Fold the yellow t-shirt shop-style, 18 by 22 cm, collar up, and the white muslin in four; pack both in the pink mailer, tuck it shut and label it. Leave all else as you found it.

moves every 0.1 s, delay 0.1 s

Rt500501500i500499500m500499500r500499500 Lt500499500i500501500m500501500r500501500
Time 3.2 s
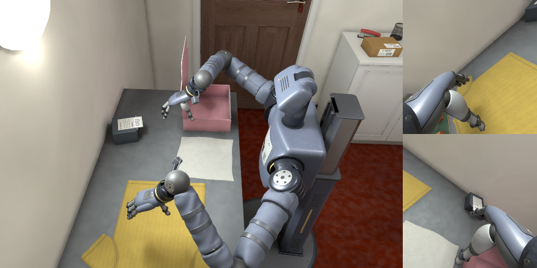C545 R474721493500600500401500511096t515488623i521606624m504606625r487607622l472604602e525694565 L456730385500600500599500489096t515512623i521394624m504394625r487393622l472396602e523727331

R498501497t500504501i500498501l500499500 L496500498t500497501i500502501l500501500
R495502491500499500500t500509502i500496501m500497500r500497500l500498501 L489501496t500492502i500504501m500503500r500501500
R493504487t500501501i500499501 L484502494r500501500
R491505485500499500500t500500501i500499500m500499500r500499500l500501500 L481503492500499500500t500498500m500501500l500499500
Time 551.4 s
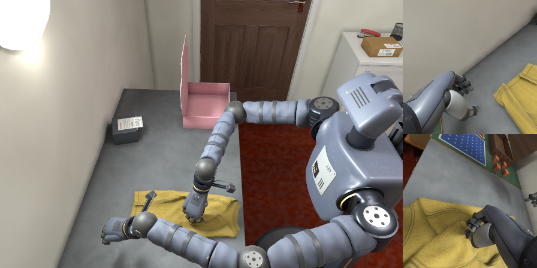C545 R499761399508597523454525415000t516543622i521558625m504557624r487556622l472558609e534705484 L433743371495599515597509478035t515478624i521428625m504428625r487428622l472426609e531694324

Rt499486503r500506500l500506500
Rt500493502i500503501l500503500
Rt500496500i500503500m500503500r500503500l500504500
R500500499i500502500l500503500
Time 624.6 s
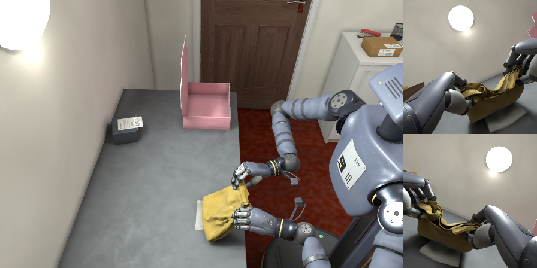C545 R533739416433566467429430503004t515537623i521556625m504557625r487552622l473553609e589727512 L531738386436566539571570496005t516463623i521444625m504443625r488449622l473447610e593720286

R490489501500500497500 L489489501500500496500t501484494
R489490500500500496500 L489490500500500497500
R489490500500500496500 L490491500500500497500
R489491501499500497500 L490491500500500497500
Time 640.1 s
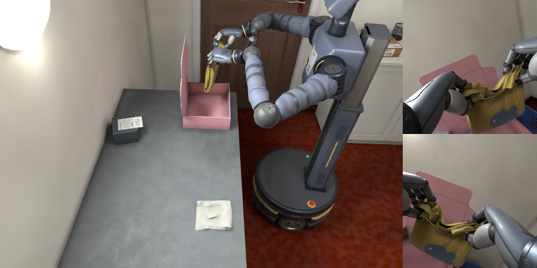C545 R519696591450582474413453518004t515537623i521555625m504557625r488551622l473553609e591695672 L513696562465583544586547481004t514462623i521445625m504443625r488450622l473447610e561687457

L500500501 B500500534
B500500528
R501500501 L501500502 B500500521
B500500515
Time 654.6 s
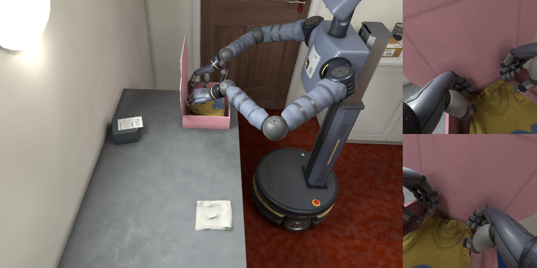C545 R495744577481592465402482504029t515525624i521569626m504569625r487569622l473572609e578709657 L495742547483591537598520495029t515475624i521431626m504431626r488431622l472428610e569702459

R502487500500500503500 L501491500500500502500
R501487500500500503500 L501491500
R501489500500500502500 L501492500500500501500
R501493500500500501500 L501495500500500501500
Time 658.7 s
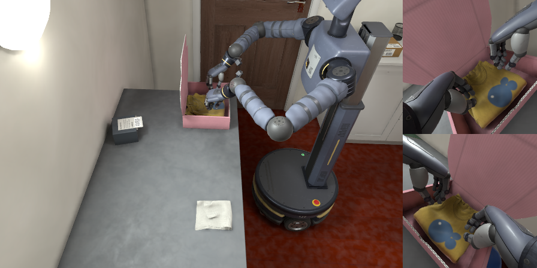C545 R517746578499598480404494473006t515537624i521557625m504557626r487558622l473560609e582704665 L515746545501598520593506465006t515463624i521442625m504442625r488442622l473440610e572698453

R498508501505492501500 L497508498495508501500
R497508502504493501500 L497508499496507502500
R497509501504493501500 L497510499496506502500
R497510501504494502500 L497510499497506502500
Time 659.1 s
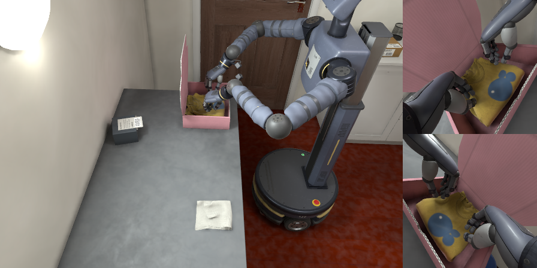C545 R516749579499599488408495461006t515537624i521557625m504557626r487558622l473560609e580703664 L514749544501599512588505453006t515463624i521442625m504442625r488442622l473440610e570696454

R496511502503495502500 L496511498497505502500
R497512502503495501500 L496512498497504502500
R497512502502496501500 L497512499498504502500
R498511501501498501500 L497511499498503501500
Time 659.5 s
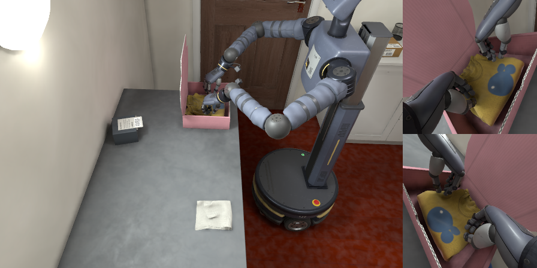C545 R514754579498600493412495453006t515537624i521557625m504557626r487558622l473560609e579703663 L513754543499600507584505446006t515463624i521442625m504442625r488442622l473440610e570697455

R499511501501499501500 L499510499
R499510500 L500510500
R500509500 L500510500
R500509500 L500509500
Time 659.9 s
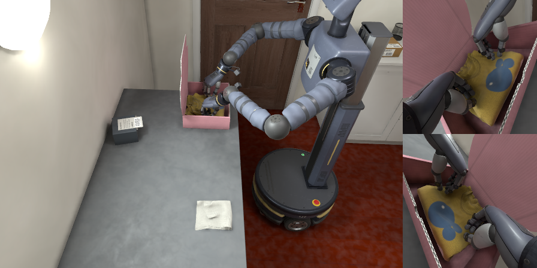C545 R513759580497600494413495451006t515537624i521557625m504557626r487558622l473560609e580705662 L512759543498600506582505443006t515463624i521442625m504442625r488442622l473440610e570699456

L500505500
hold
Lt499501500
Rt500500501
R500501500
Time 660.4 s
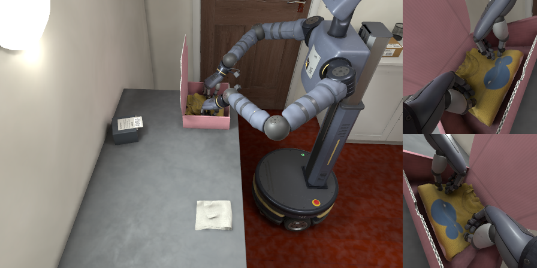C545 R513761580497600494413495451006t515536624i521557625m504557626r487558622l473560609e580707662 L512761543498600506582505444006t515463624i521442625m504442625r488442622l473440610e570700456

R500502500 L500502500
R500503500 L500503500
L500503500
R501502500
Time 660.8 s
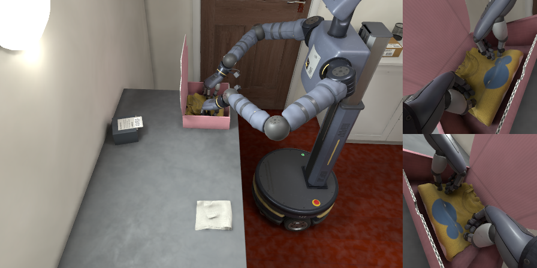C545 R513762580497600494413495451005t515537625i521557625m504557626r487558622l473560609e580707662 L512762543498600506582505444006t515463624i521442625m504442625r488442622l473440610e570701456

L501502500t500501501
R501501499t500499499 L501501501m500500501
L502501501
R502501498m500501499 L502501502t500502500
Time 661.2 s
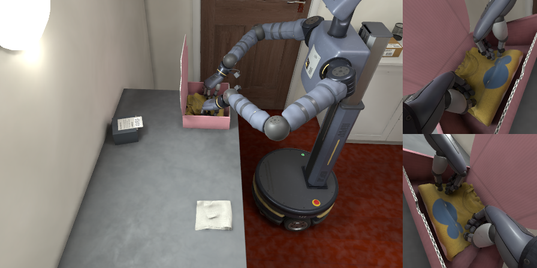C545 R514762580497600494413495451005t515537624i521557625m504557626r487558622l473560609e580707662 L512762543498600506582505444006t515463625i521442625m504442625r488442622l473440610e570701456

R503501498t501499500 L503501502
R503501497 L504501502
R503500497r500498500l500497500 L504501502t501502500
R503500497t501504499i500497499m500499500r500495500l500494500 L503500503
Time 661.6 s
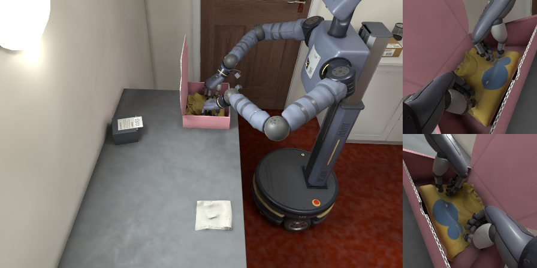C545 R515762579497600494413495451006t515536624i521557625m504558625r487558622l473560609e580707662 L513762544498600506582505444006t514464624i521442625m504443626r488442622l473440610e570701456

R504501497t501509497i500495498m500497499r500495500 L504500503
R504501496t501512496i500493498 L504501503
R504500496t501509497 L504501503
R503500497t501505499i499497499 L504500503m501500500
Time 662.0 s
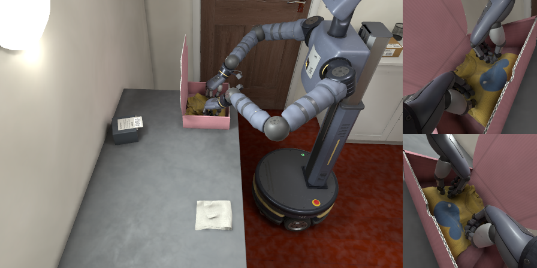C545 R516763577497600494413495451000t515544621i521553624m504555624r487553622l473554609e580708661 L515762545498600506582505444007t515464624i521442625m504443626r488442622l473440610e570702457

Rt501503499i499497499m500499500r500499500l500499500 L503500502t501501501
Rt501501500i500498499
Rt501499501i500499500m500500501r500499500
Rt501497501m500501501r500499500
Rl500499500 Lm499500500
Rr500499500 Lt501501500
R500500500r500499500
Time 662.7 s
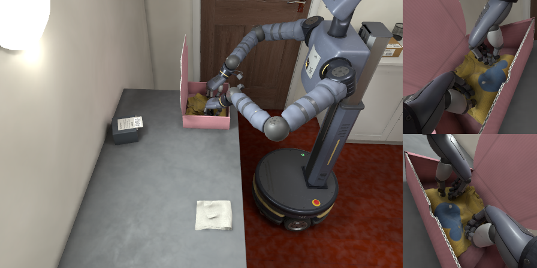C545 R517762577497600494413495451000t515541623i521553625m504555624r487551622l473553609e580708661 L516762546498600506582505444006t515464625i521442625m504443625r488442622l473440610e570702457

Lm500499500
Rt500498501
R500500498i500501500 L500500501t501500500
R500499497t500498501 L500500503
R500496498t500498501 L500497503
R500493499 L500493501501500500500
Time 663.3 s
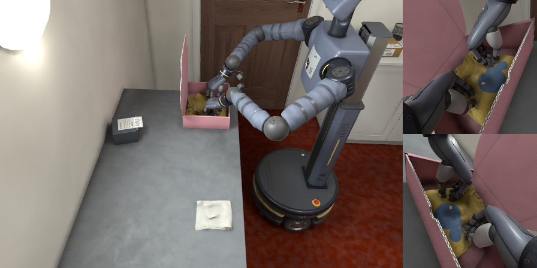C545 R517762576497600494413495451000t515540623i521554625m504555624r487550622l473552609e580708661 L516762547498600506582505444006t515464624i521442625m504443625r488442622l473440610e570702457

R500490500499500499500 L499489500e498490498
R500488500t501499500 L499487499501500500500e498490498
R499487501499500500500 L500488499501500499500
R499488501499500500500t500498501i500503501m500502501r500506500l499507500 L499489500501500499500t499500500
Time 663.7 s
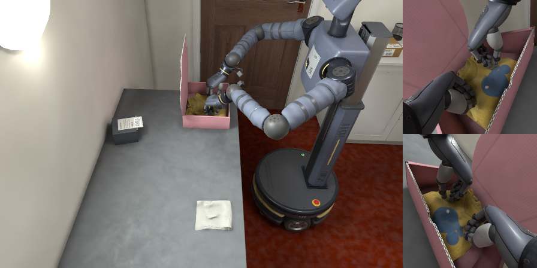C545 R517758576498600493413495451002t515538624i521554625m504555625r487550622l473552609e579706661 L515757547498600507582506444007t516464624i521442625m504442625r488442622l473440610e569699457

R499489501498501499500 L499489500501500499500
R499489501t500499500r500506500l500505500 L499489499501499499500
R499489501498502499500m500501500l500503500 L499488499502498499500
R499489501498503499500r500502500l500501500e499493502 L498488499502497499500
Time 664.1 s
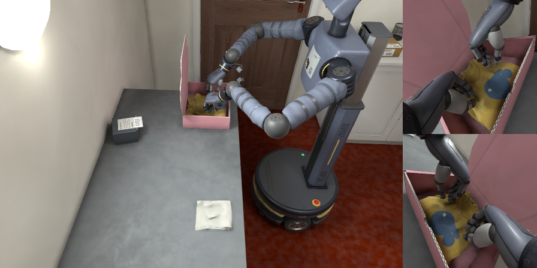C545 R516752576499600491412495452005t515537625i521557626m504557626r487557622l473559609e579705662 L515753547500600509583505445007t515464624i521442625m504442625r488442622l473440610e569697456

R498489501498504499500 L498489498502496499500
R497489501498505499500 L498489498503495499500
R498489502497505499500 L497489498503495499500
R498489502497505499500 L497489498503495498500
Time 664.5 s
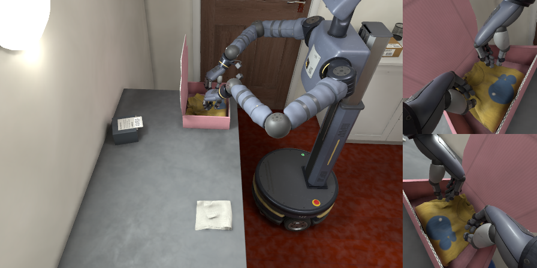C545 R515748577499599488409494458006t515537624i521557626m504558625r487558622l472560609e579702663 L514748546500599513587506450007t515464624i521442625m504442625r488442622l473440610e570696455

R497490503497506499500 L498490499503494498500
R497489502496507499500 L497490499503493499500
R497490502496507499500 L497490498503493499500
R498491503497507499500 L497490498503493499500
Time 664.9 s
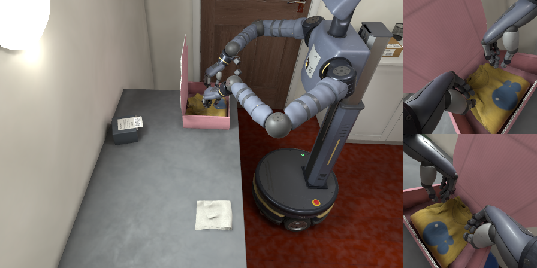C545 R514743577500598482406494468006t515537624i521557626m504558625r487558622l472560609e579702663 L513743545501598517591506459007t515464624i521442625m504442625r488442622l473440610e570695454

R498491503497507500500 L497490498503493499500
R497491502497507500500 L497491498504493499500
R497492502497507499500 L497492498504493499500
R497492501496507500500 L497493498503493499500
